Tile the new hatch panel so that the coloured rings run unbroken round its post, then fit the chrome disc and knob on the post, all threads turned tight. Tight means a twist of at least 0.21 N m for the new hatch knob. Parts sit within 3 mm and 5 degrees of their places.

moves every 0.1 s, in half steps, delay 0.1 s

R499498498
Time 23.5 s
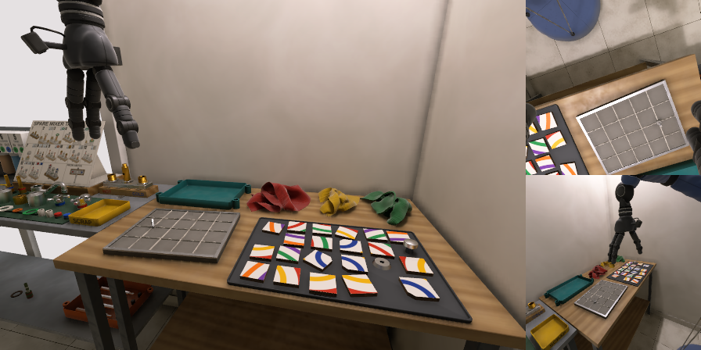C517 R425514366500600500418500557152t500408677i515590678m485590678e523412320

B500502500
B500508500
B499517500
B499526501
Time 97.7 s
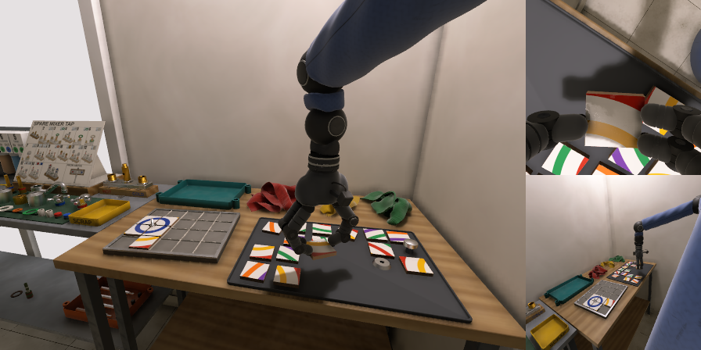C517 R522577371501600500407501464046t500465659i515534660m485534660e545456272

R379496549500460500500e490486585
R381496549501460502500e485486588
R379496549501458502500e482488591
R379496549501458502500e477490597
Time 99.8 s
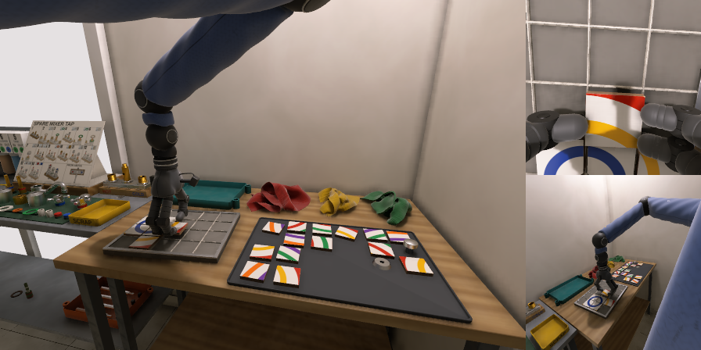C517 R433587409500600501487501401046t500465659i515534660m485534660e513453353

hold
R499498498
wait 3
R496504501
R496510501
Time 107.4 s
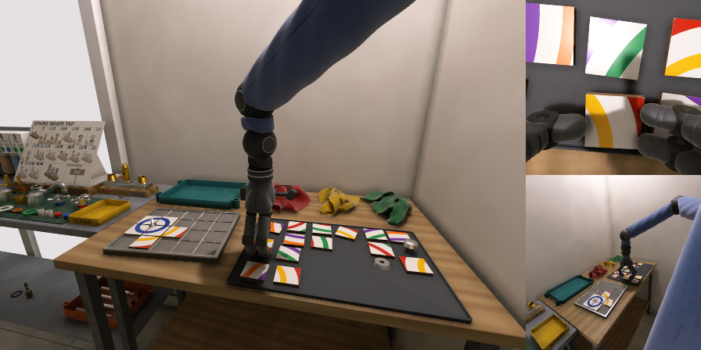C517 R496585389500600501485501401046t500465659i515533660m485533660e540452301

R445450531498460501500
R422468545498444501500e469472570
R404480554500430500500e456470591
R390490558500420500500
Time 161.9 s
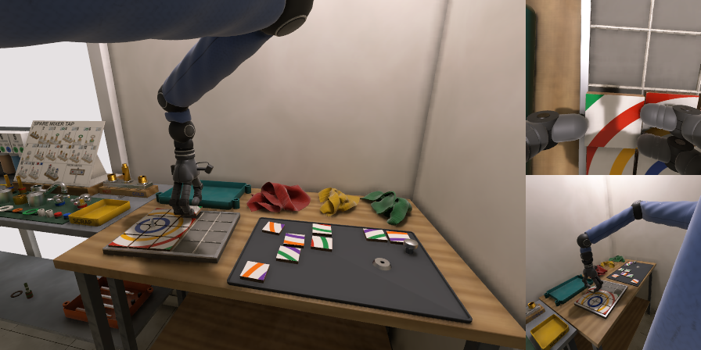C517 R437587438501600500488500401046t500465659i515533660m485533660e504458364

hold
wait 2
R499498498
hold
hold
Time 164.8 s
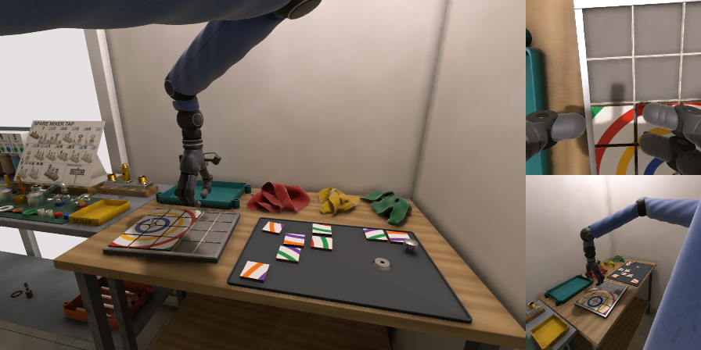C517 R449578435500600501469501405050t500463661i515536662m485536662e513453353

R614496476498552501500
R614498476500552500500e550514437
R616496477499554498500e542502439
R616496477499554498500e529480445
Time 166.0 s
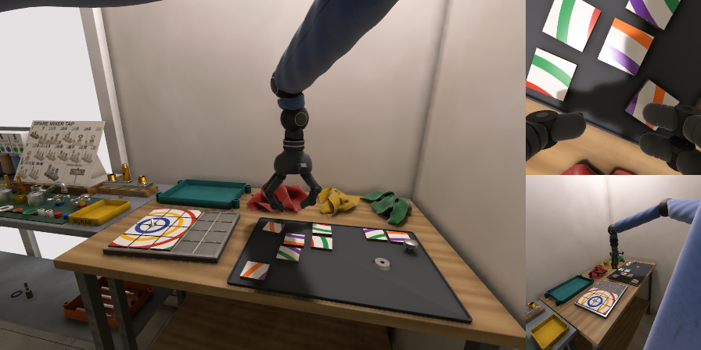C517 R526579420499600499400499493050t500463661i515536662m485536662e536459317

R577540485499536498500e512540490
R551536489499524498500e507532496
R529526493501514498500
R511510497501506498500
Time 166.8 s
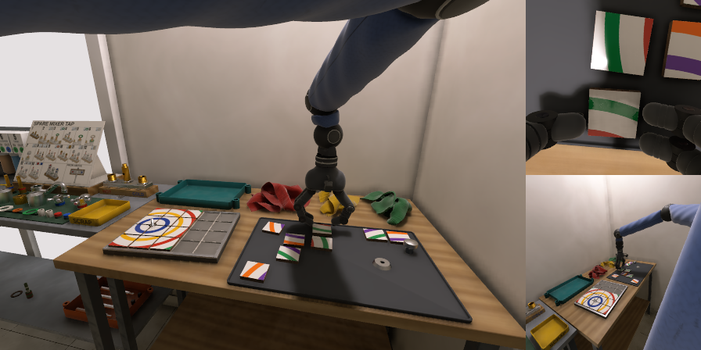C517 R542589417500600500402500518050t500463661i515536662m485536662e538466314

R498516499
R498518501
R496514501
R496508499
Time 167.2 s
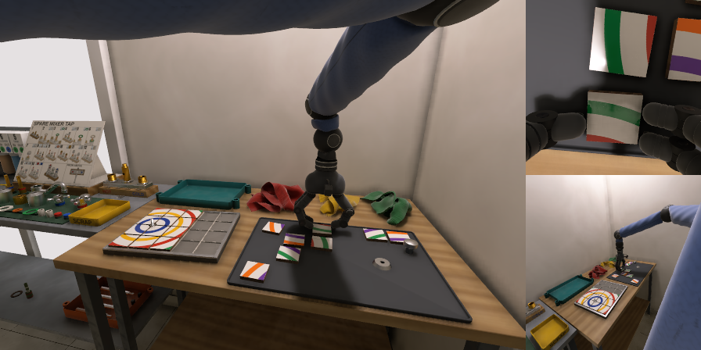C517 R542593417500600500402500518050t500463661i515536662m485536662e538468315

R498504499
hold
hold
hold
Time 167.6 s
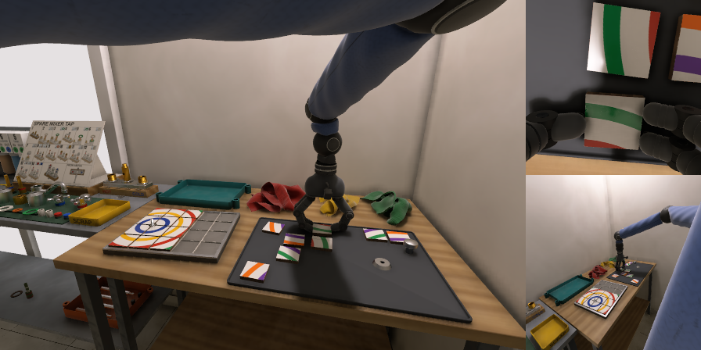C517 R542594417500600500402500518050t500463661i515536662m485536662e538469315

hold
Rt500504498i500496498m500496498
Rt500505498i500495498m500495498
hold
Rt500499500i500500501m500500501
Rt500502499i500500501m500500501
hold
Rt500503498i500499498m500499498
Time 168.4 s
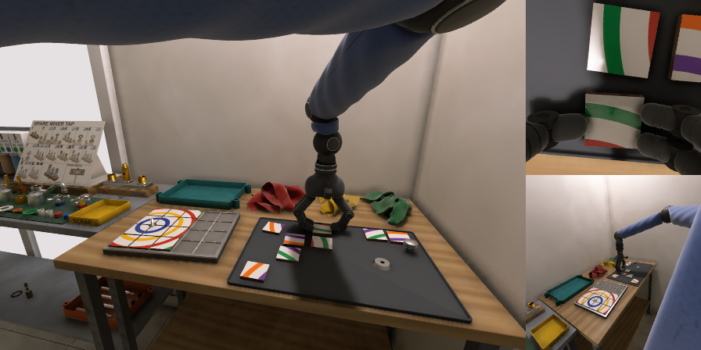C517 R542594417500600500402500518046t500465659i515534661m485534661e539469315

hold
hold
R496492499i500498499m500498499
R496484499t500504499i500497500m500497500
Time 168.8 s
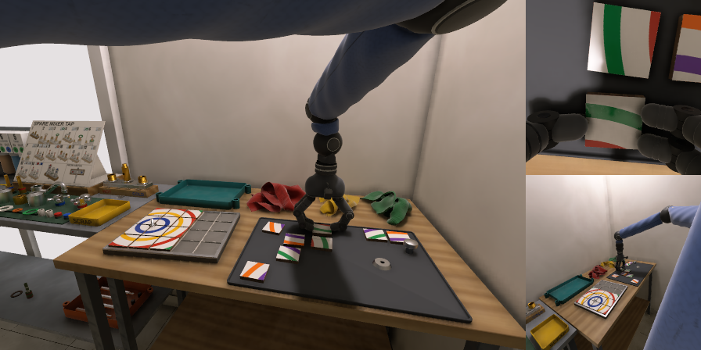C517 R542594417500600500402500518046t500465659i515534660m485534660e539469315

R496460499
R489438499500496500500t500505498i500496499m500496499
R472432498500488500500e495464497
R452440494500478500500
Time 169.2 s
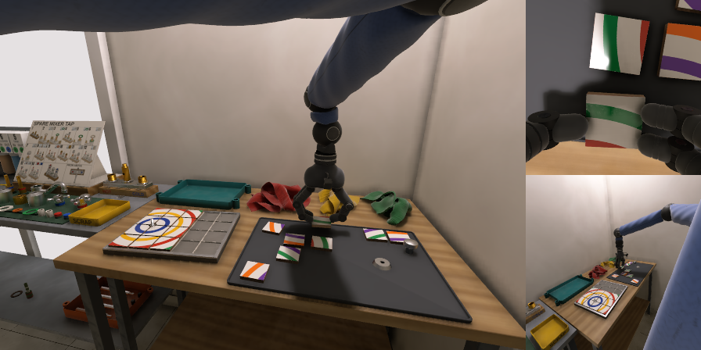C517 R539583417500600500401500514046t500465659i515534660m485534660e538463313

R427456493500464500500
R405474489498454501500
R386486489498446501500
R377492487498440501500e489480518
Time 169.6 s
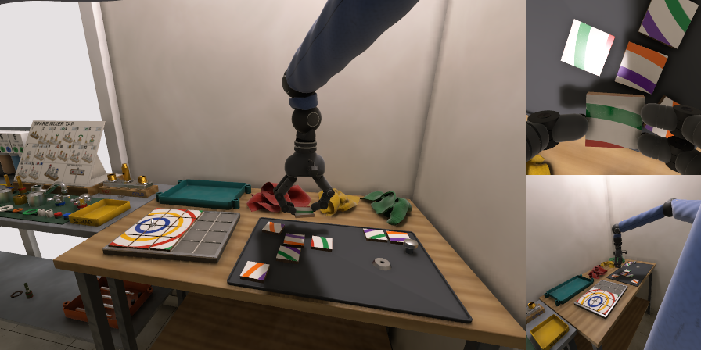C517 R521577415501600500402501482046t500465659i515534660m485534660e537457313

R376496485500438500500e486480523
R374498486500438500500e485486527
R376498485499440502500e483488532
R375498488499440502500
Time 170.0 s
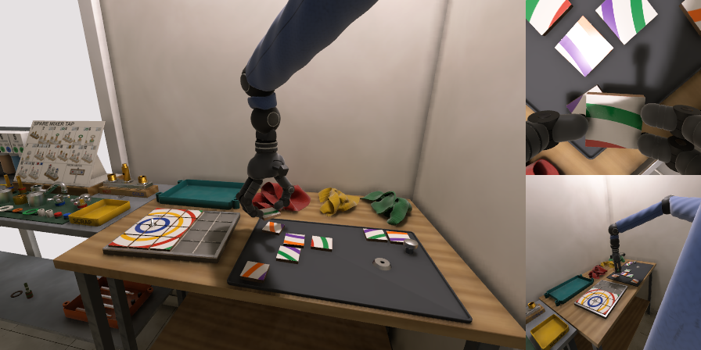C517 R495577412501600500420501440046t500465659i515534660m485534660e534452318

R373498486499440502500
R376500485498440501500
R379508486500440500500e471494555
R381520488501442502500e469502557
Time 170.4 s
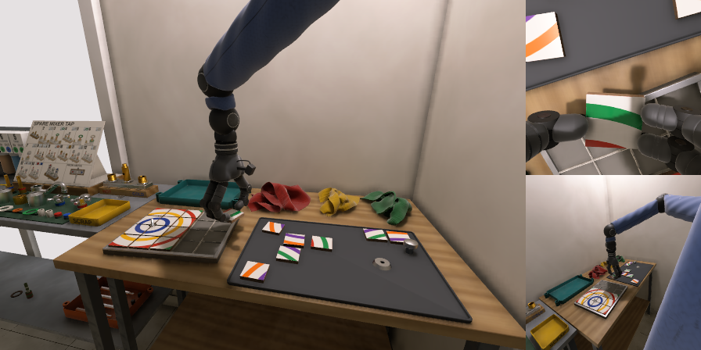C517 R468578409502600500455501411046t500465659i515534660m485534660e527449330

R396530488499450502500e471512557
R417536489499460502500e475520549
R444528494501472502500
R465520494500484500500
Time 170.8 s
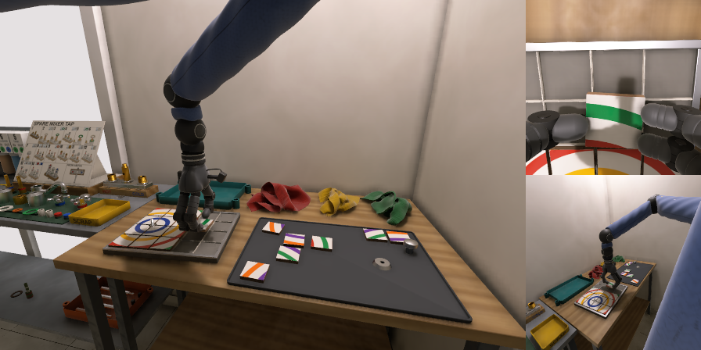C517 R450585407501600500484500401046t500465659i515534660m485534660e521452341

R482508497500492500500
hold
hold
hold
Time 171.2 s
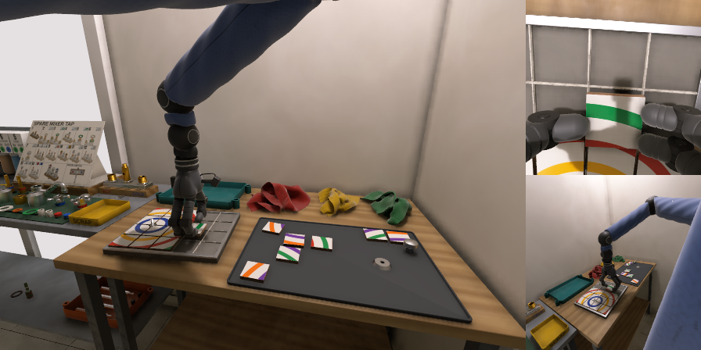C517 R448587407501600500488500401046t500465659i515534660m485534660e520452343

R498504499500502500500
R498510499
R498512499
R498510501
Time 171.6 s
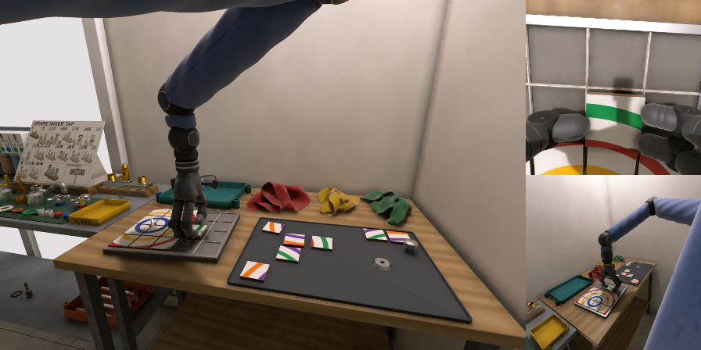C517 R448589407501600500487500401046t500465659i515534660m485534660e521454343

R498506501
R498502499
R498500499
hold
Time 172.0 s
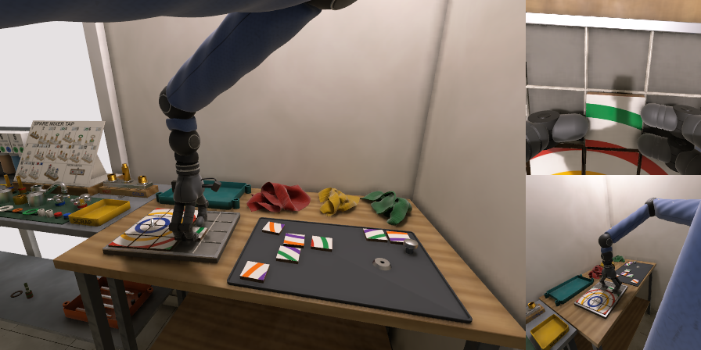C517 R449590407500600500487500401046t500465659i515534660m485534660e521455343

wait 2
Rt500502499i500498499m500498499
Rt500501500i500499500m500499500
R498496499t500499501i500502501m500502501
R498494499
R498492501i500502502m500502502
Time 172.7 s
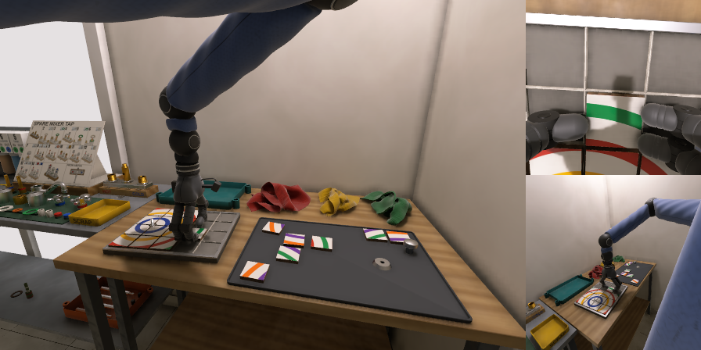C517 R449590407500600500487500401047t500465660i515535661m485535661e521455343

R498490501t500499501
R498478499t500498501
R499460498
R512450498
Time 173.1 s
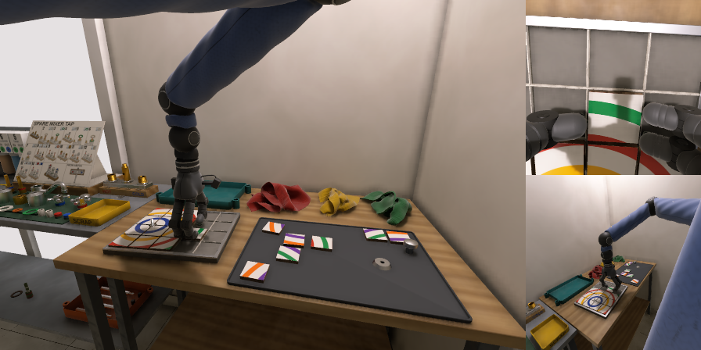C517 R449586407500600500487500401050t500463661i515536662m485536662e521452342

R530454497500502500500
R553464495e525478451
R577474493500504500500e530484441
R596484492e536496433
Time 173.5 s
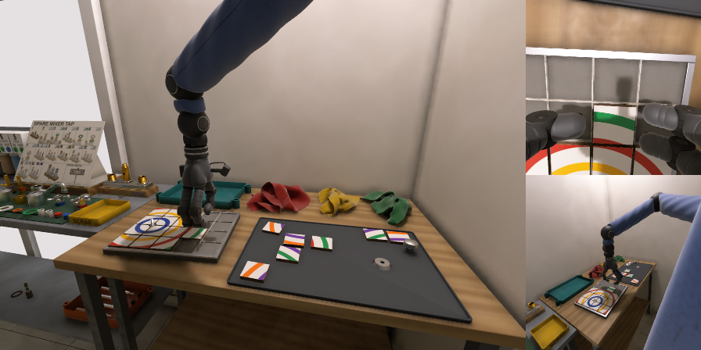C517 R460578406500600501485501401051t500463661i515536662m485536662e526447331

R607494488500504500500e537506430
R612496491500504500500e535506431
R616496490499504498500
R612498489499504498500
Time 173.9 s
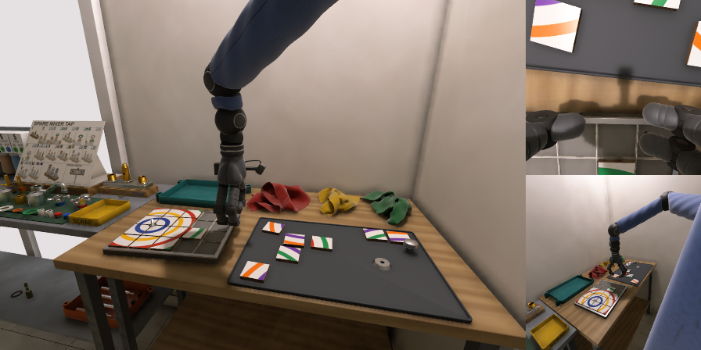C517 R485577404500600500482500402051t500463661i515536662m485536662e533448316

R612498489499506498500
R615498488e522508447
R614498489501504498500e517504453
R612504489501504498500
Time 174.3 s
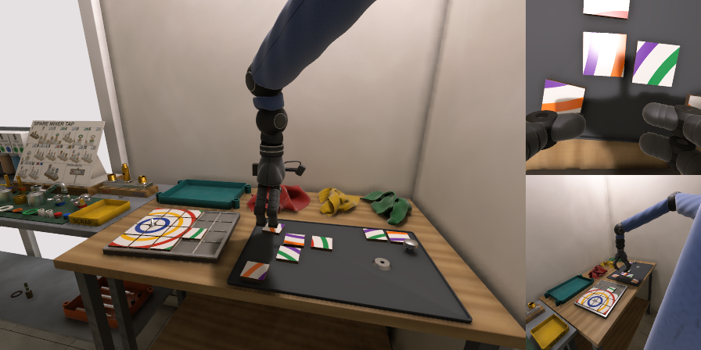C517 R509578401499600500479500402051t500463661i515536662m485536662e538449305

R612516491499504498500
R600530491499504498500
R586540493501504498500
R561540494e506524498
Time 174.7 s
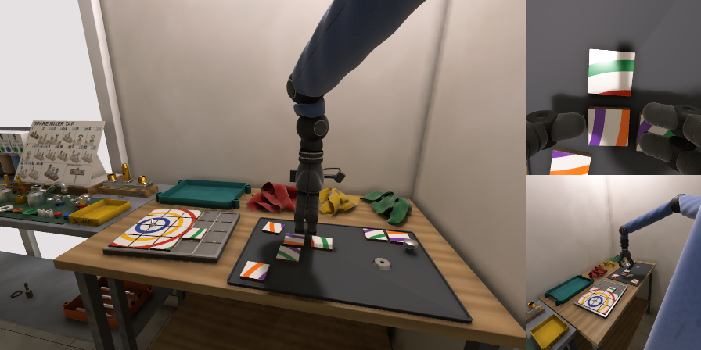C517 R532584399499600500476500403051t500463661i515536662m485536662e541454299

R538530495501502498500e505526503
R518516499e508530498
R506506498
hold
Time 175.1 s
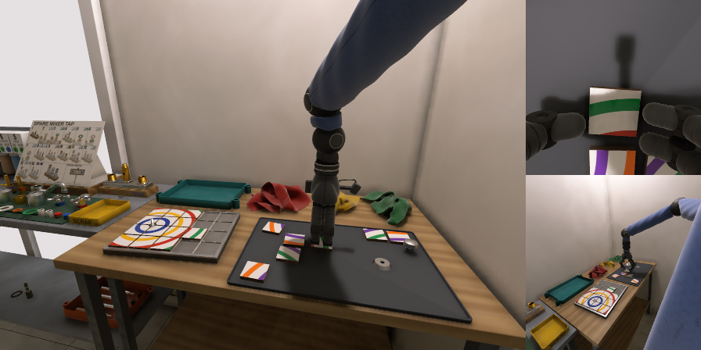C517 R538589399500600500475500403051t500463661i515536662m485536662e542458298

hold
hold
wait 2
R496496499
hold
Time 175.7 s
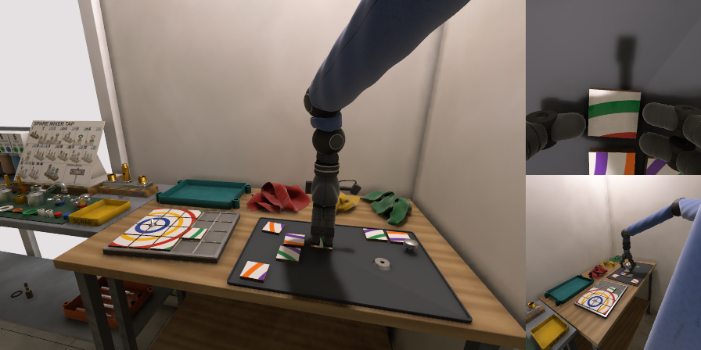C517 R538589399500600501475501403051t500463661i515536662m485536662e542458298

hold
R498496501
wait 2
R498506499
R498514499
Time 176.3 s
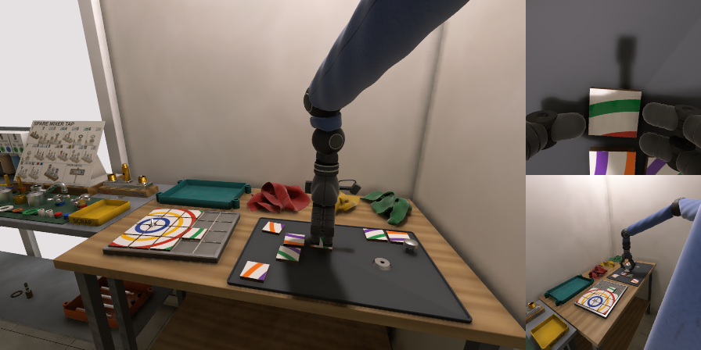C517 R538589399500600501475501403051t500463661i515536662m485536662e542459298

R498518499
R498516501
R498510499
R498504499
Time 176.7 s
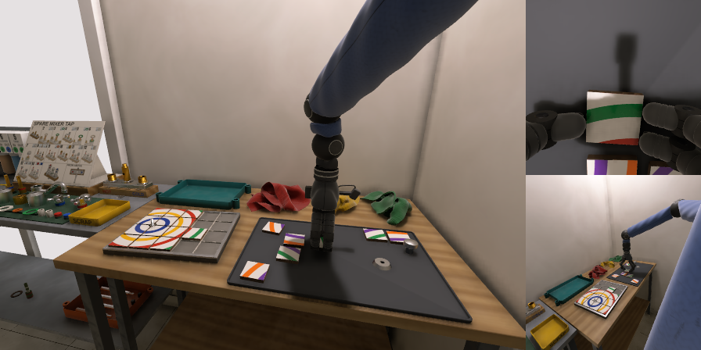C517 R538593399500600500475500403051t500463661i515536662m485536662e542461299

hold
hold
hold
Rt500505498i500495498m500495498
hold
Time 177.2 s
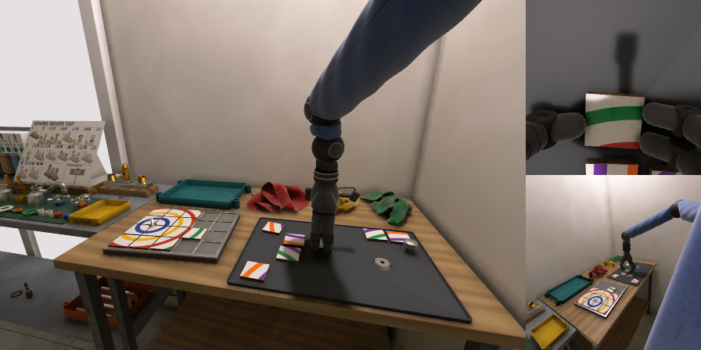C517 R538594399500600501475501403049t500464660i515535662m485535662e542461299

hold
Rt500499500i500501500m500501500
Rt500501499i500500501m500500501
Rt500502499
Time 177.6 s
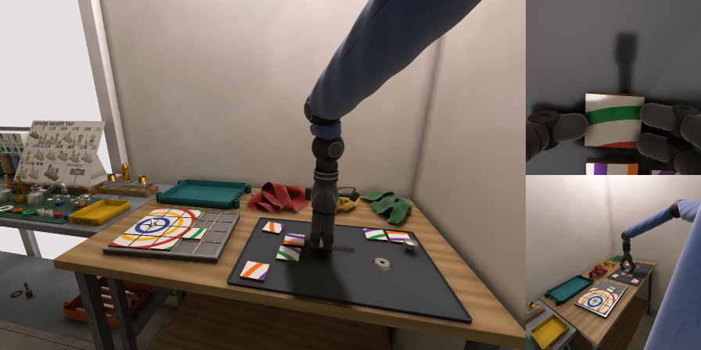C517 R538594399500600500475501403046t500465660i515534661m485533661e542461299

Ri500499499m500499499
hold
hold
Rt500503498i500497498m500497498
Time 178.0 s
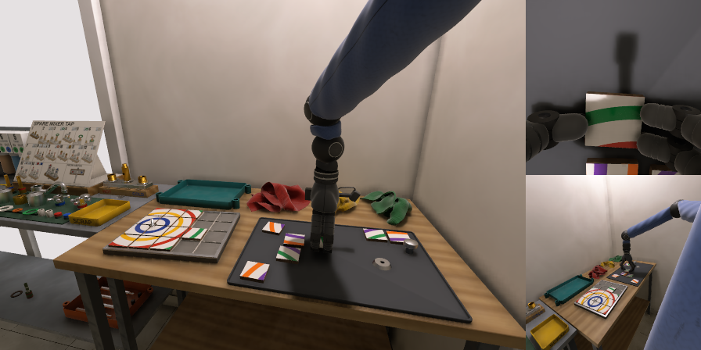C517 R538594399500600500475501403046t500465659i515533660m485533660e542461299

Rt500504498
hold
Rt500505498
R498494501i500496499m500496499
R498492501
R496488499
R496480499
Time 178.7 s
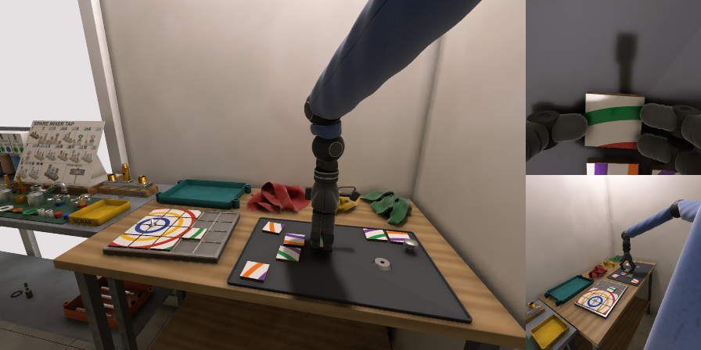C517 R538593399500600501475501403046t500465659i515533660m485533660e542461299

R496460499
R490442501
R475438506
R453442512498498501500e489472514
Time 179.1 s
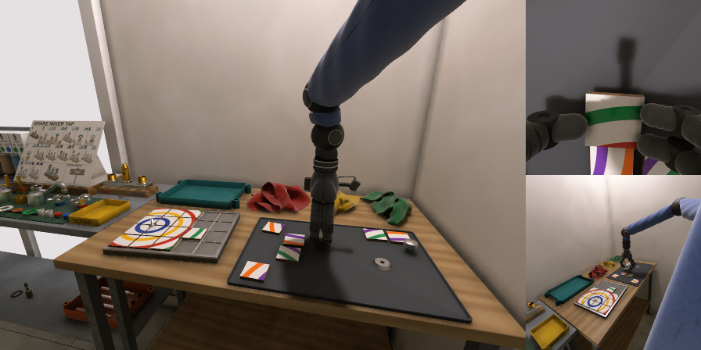C517 R536583399500600501475501403046t500465659i515533660m485533660e542456297

R430460517498496501500e486476529
R411474525
R393486526500496500500
R387494528500496500500
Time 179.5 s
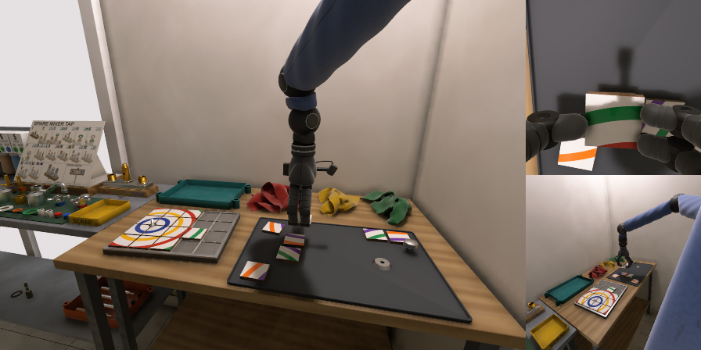C517 R518577404501600501478501402046t500465659i515533660m485533660e539452304

R385498526500496500500e479496561
R383496529500494500500e475494564
R383496529e472498567
R383498529499496502500e472504567
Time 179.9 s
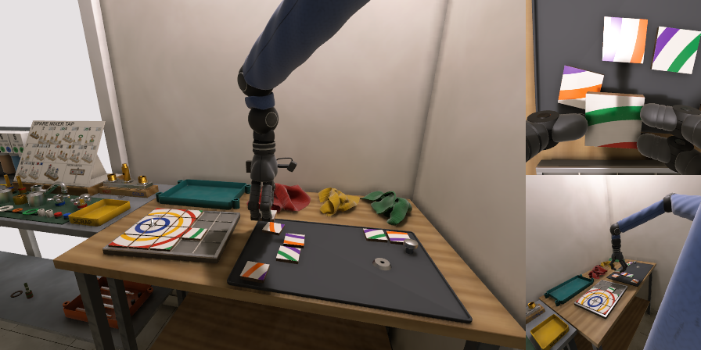C517 R493577410501600500481501402046t500465659i515533660m485533660e533450318

R383496529499494502500e470504567
R385500528501494502500e465504571
R387510528500496500500e462510574
R389520525500496500500e459518577
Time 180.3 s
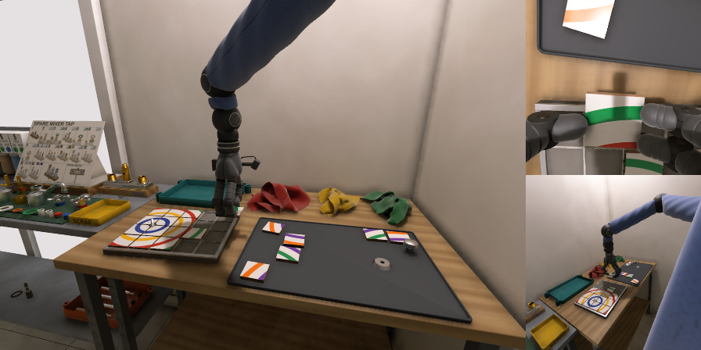C517 R469578417501600500485500401046t500465659i515533660m485533660e525450335

R403530523501496502500e464526567
R420534520
R447528512500498500500
R468520505
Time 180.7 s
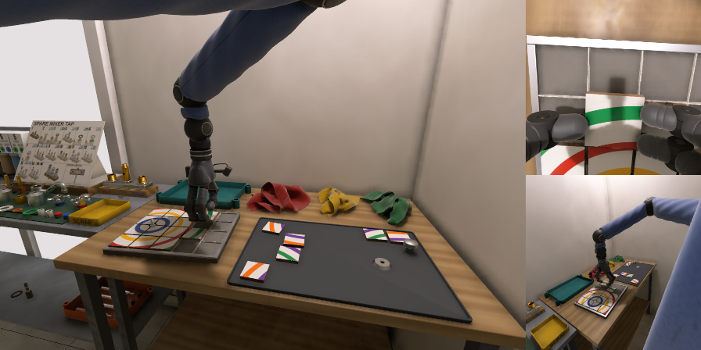C517 R452585421501600500487500401046t500465659i515533660m485533660e517455348

R486510502
R494502500502500501500
hold
hold
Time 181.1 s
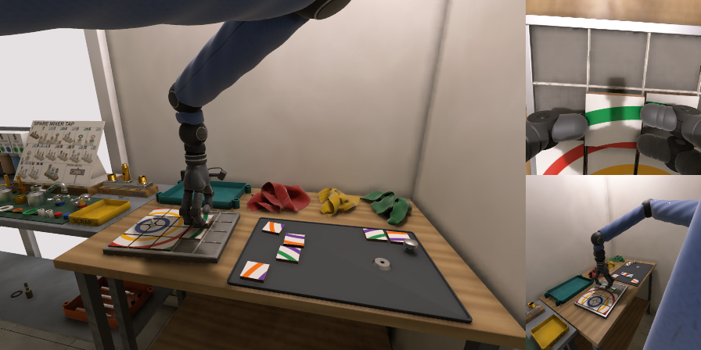C517 R450587421500600501487501401046t500465659i515533660m485533660e517456349

R498502501
R498508499
R498510499
R498508499
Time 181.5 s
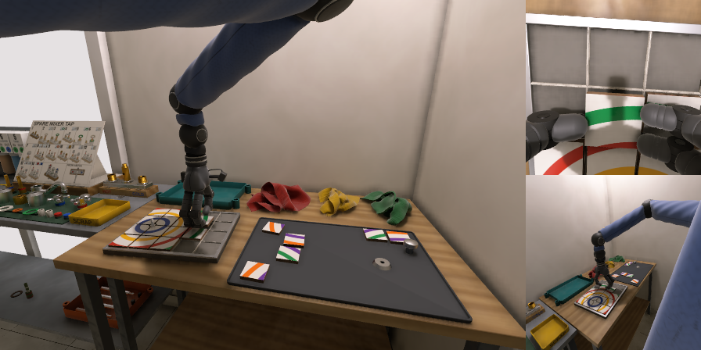C517 R450589421500600501487501401046t500465659i515533660m485533660e517457349

R498506499
hold
R498500499
hold
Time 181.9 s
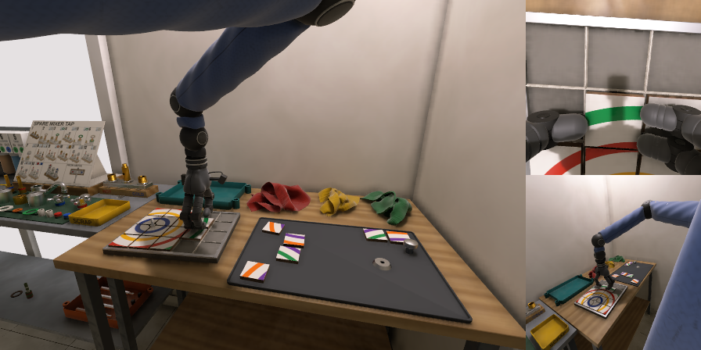C517 R450590421500600501487501401046t500465659i515533660m485533660e517458349

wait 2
Rt500503499i500498500m500498500
R498496501t500499500i500499500m500499500
R498494501t500499501i500502501m500502501
Rt500498503
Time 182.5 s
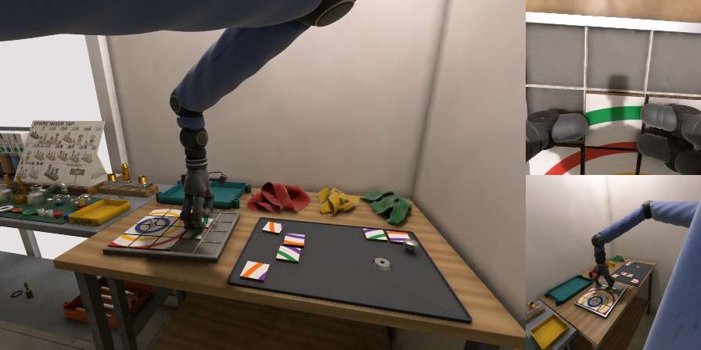C517 R450590421500600501487501401046t500465659i515533660m485533660e517458349

R498494499t500499501i500503502m500503502
R498492499t500499501
R498478499i500501501m500501501
R502460499
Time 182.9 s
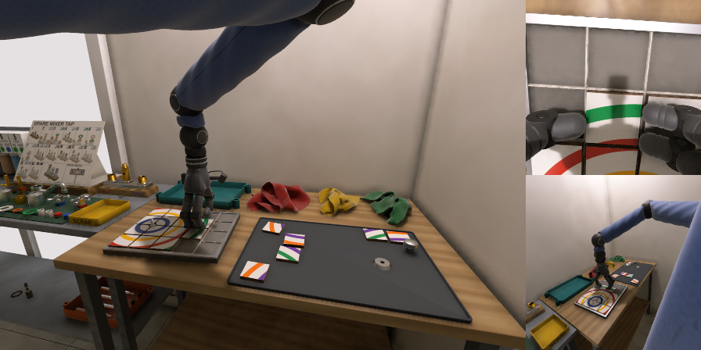C517 R450589421500600501487501401050t500463661i515536662m485536662e518457348

R514452498
R534454496e510470472
R561462494
R588472492
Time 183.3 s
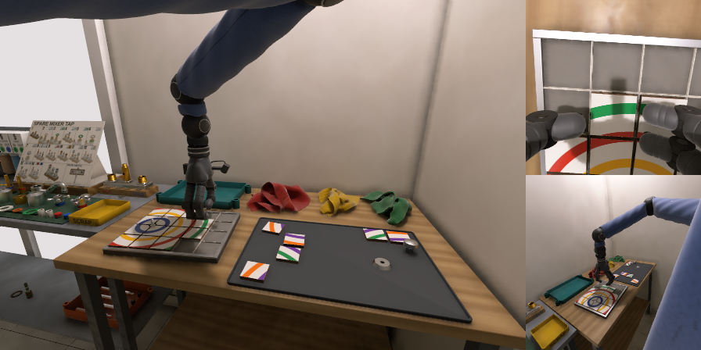C517 R456580421500600501487501401051t500463661i515536662m485536662e520451342

R607486488
R621494486e537498437
R624496490499502498500
R626496489499502498500
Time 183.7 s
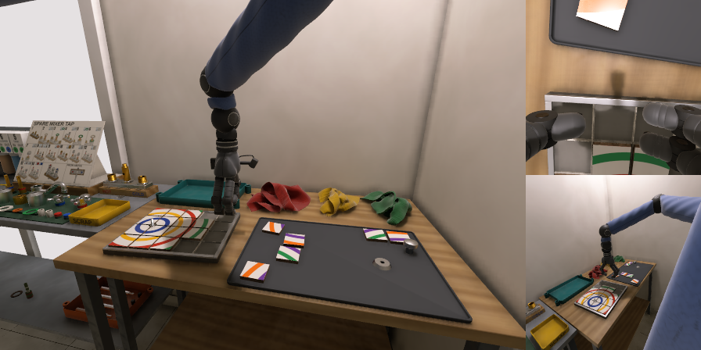C517 R480577418500600501487500401051t500463661i515536662m485536662e528450328

R628498486
R628498486499502498500
R628496488e520504456
R624498488e516504464
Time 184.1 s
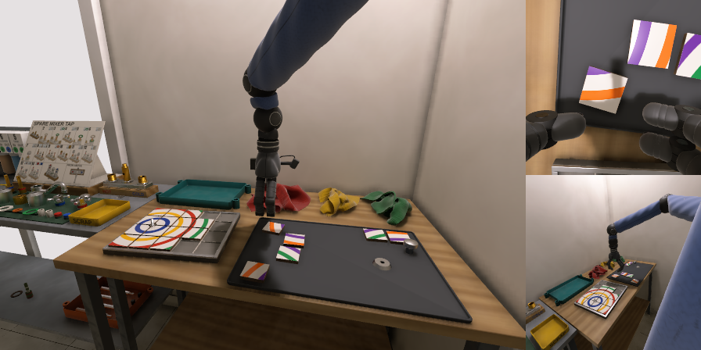C517 R508577416500600500486500401051t500463661i515536662m485536662e534451316

R626496487501502498500e514506469
R628496486e513510473
R628496488e509510483
R628498488499502498500
